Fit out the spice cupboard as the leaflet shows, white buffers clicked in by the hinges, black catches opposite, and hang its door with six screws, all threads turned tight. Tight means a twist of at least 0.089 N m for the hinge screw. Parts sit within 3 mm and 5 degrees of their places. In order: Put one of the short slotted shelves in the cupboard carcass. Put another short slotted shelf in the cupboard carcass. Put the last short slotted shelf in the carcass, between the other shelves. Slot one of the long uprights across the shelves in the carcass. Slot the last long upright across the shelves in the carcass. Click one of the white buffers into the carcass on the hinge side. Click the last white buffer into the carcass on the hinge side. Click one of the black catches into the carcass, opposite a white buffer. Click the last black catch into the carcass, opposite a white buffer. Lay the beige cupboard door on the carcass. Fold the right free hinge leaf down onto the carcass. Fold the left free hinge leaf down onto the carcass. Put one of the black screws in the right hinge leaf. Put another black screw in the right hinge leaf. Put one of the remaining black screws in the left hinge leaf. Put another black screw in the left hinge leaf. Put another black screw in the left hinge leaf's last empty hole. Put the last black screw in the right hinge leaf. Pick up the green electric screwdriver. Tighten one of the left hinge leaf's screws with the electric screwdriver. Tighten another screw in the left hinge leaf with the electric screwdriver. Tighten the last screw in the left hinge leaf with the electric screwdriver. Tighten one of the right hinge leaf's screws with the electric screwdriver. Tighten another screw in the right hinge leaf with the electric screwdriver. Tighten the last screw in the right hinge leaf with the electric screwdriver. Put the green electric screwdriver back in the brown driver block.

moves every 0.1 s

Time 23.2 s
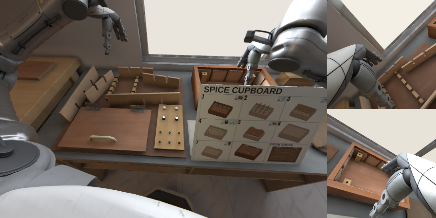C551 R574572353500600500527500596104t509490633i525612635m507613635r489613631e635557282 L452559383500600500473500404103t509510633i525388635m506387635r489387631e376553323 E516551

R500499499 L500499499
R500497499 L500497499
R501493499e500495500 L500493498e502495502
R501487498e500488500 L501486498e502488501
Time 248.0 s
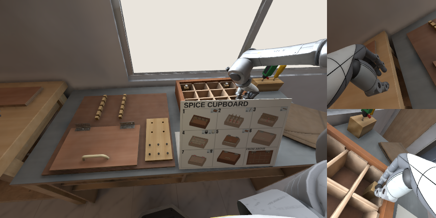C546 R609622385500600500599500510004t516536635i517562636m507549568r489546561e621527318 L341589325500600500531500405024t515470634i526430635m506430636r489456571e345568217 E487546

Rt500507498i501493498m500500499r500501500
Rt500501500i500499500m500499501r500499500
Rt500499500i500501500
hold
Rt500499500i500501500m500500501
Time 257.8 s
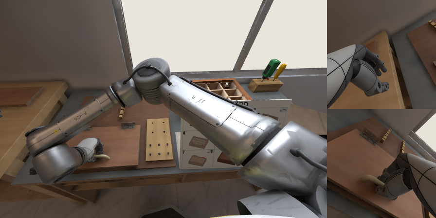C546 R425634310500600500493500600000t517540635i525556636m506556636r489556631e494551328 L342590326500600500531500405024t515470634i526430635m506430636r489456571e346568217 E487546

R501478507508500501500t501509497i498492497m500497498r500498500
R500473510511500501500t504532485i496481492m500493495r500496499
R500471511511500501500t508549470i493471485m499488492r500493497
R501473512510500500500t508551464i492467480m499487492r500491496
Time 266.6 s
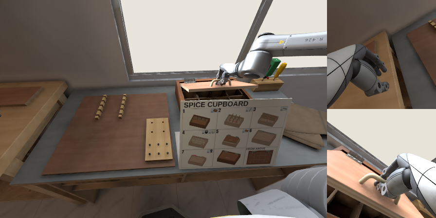C546 R573599393499598522493478597000t518549632i526554636m505541627r489546629e631516301 L341589325500600500531500405024t515470634i526430635m506430636r489456571e345568217 E487546

R501509492t500540475
R500503496497500500500t500540475
Rt500539475
Rt500539475
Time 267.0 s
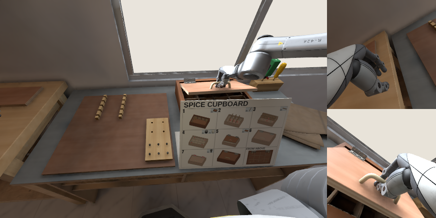C546 R573600392499598519492481598000t519549631i526554636m505542627r489546629e631516302 L341589326500600500531500405024t515470634i526430635m506430636r489456571e345568217 E487546

Rt499537478i487463475
R500506498495500500500t497530484i489466479m500497498r500501500
R500513496492499500500t495523489i490469482m500499499r500502501
R501517496490499500500t496517493i492475487m500505504r500501500
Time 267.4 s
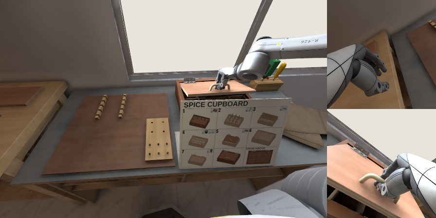C546 R572603391499599513491487599000t519550631i526555636m505542628r489548630e630517304 L341589326500600500531500405024t515470634i526430635m506430636r489456571e345568217 E487546

R501516496490499499500t496513496i492476488m500506504
R501516495491499499500t496510497i492477489
R500516494492500499500t496509497i493477489r500501501
R501515494493500499500t496508498i493478490m501504503
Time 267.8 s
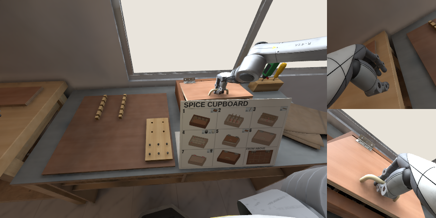C546 R573610389499600504491496600000t518549631i526555636m505545630r489548630e629518306 L341589326500600500531500405024t515470634i526430635m506430636r489456571e345568217 E487546

R501513495t496509498i493479490e493500510
R501510496496499499500t496510497
R500508496t496511496
R500508496t496511496i495481491
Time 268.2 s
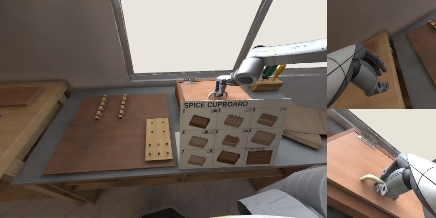C546 R573613388499600502490498600000t518547632i525555636m506545630r489549630e628518308 L341590326500600500531500405024t515470634i526430635m506430636r489456571e345568218 E487546

Rt501516494i496485494
Rt501516494
Rt501516494
R502506499t501515494i499483493
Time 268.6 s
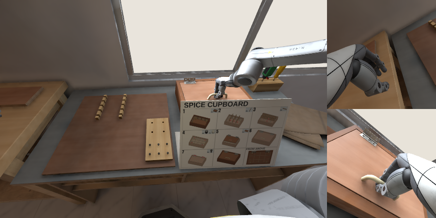C546 R573615387500600501490499600000t518546633i522556636m506544630r489549631e627519308 L341590326500600500531500405024t515470634i526430635m506430636r489456571e345568217 E487546

R501494500t501517493
R499488500499501500500t501517493i498485494
R498487502t501517493i494489495
R499489503t502517493
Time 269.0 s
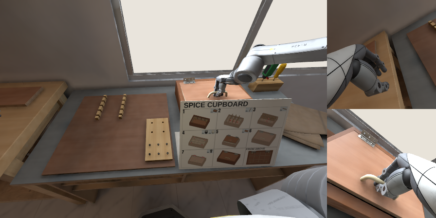C546 R573612388499600500492500600000t518547633i527554636m506545631r489550631e627518308 L341590325500600500531500405024t515470634i526430635m506430636r489456571e345568217 E487546

R500493502t502516493i495486494
Rt502516494m500504502
Rt502516494
hold
R500499499
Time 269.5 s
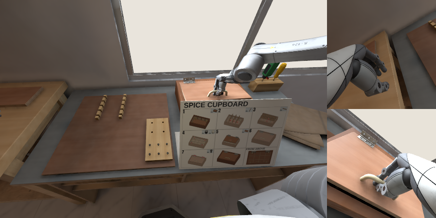C546 R573611389499600500492500600000t518547633i530553635m506545630r489550631e627518308 L341590325500600500531500405024t515470634i526430635m506430636r489456571e345568217 E487546

R501502498i491485494
R501506496
R502507496
R501507496i496483493
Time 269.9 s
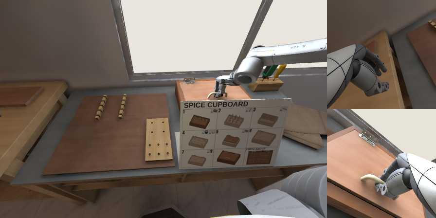C546 R573614388499600500491500600000t518546633i524556636m506545630r489549631e627518308 L341590325500600500531500405024t515470634i526430635m506430636r489456571e345568217 E487546

hold
R500500497500500499500t503517493i498483493
R501498498
hold
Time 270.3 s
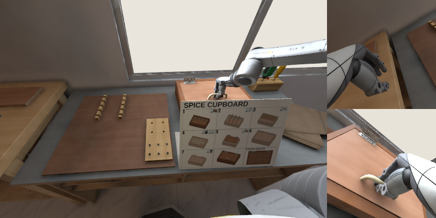C546 R573615387500600500492500600000t518546633i527554636m506545630r489549631e627519308 L341590325500600500531500405024t515470634i526430635m506430636r489456571e345568217 E487546

R500499499t503513495i496489496m500503502
R500500499t501504499i497497499m500501501r500499500
R500501499t500499500i499502500m500501500r500500499
Rr500501500
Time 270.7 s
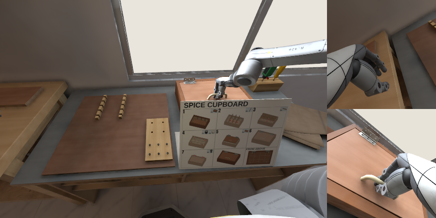C546 R573615387500600500491500600000t518545634i526555636m506544630r489550631e627519308 L341590325500600500531500405024t515470634i526430635m506430636r489456571e345568217 E487546

Rt500499500i500502501
Rt500499500i500503501m500503501r500502500
Rt500497500i500505501m500505501r500503500
Rt499491500i499510499m500514502r500505499
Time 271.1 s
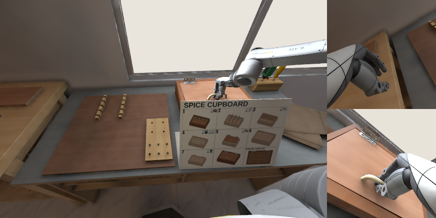C546 R573615387500600500491500600000t518544633i526557637m505546630r489553631e627519309 L341590325500600500531500405024t515470634i526430635m506430636r489456571e345568217 E487546

Rt498486501i500515498m501518504r500514500
Rt497485501i500521497m501519504r500517501
Rt499491501i499512499m501513503r500512501
Rt500497501i499502501m500508502r500507501
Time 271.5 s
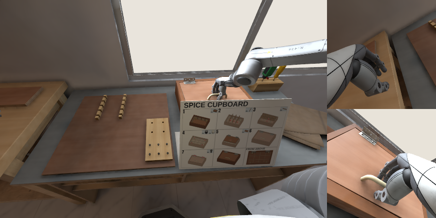C546 R573615387500600500491500600027t515529634i525576634m507568634r489569631e627519309 L341590325500600500531500405024t515470634i526430635m506430636r489456571e345568217 E487546

R500498499i500496501
R500494499500499500500t500501500i500496501r500502500
R500490498
R500488498500499501500t500501500i500499500
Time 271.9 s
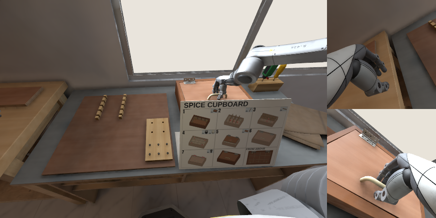C546 R573613387500600500490500600025t515530634i525571636m506570635r489571631e628518308 L341590325500600500531500405024t515470634i526430635m506430636r489456571e345568217 E487546

R500489497500499501500t500501500
R501493498
hold
hold
hold
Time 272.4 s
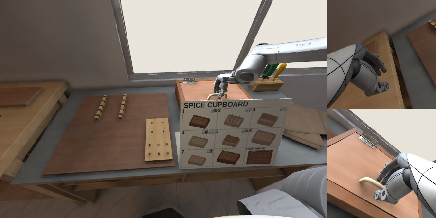C546 R573611387499600500490500599024t515530635i525571635m506570635r489571631e629518306 L341590325500600500531500405024t515470634i526430635m506430636r489456571e345568217 E487546

hold
R500499499
Rt501504500i500497500m500496500r500496500
Rt501506500i500495500m500495500r500495500
Ri500495500m500495500r500495500
Rt501505500i500495500m500495500r500495500
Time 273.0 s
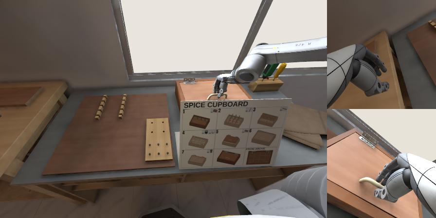C546 R573610387500600500490500599015t516535635i525567635m506566635r489567631e629518306 L341590325500600500531500405024t515470634i526430635m506430636r489456571e345568217 E487546

Rt501505500i500495500m500495500r500495500
Rt501505500i500495500m500495500r500495500
Rt500500499i500494500m500499500r500495500
Rt501504499i500498499m500498499r500499500
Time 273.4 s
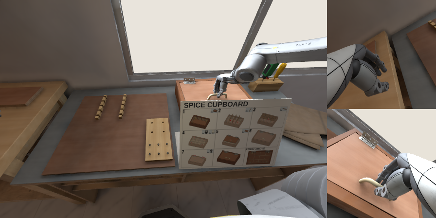C546 R573610387500600500489500599009t516537635i525562636m506563636r489562632e629518306 L341590325500600500531500405024t515470634i526430635m506430636r489456571e345568217 E487546

Rt501509497i499497498m500497498r500498499
Rt502514496i499495497m500496498r500497499
Rt501514496r500498499
Rt501513496i499494498
Rt501512496r500497499
Rt501512496
Rt501512496
R500499500
R500499501
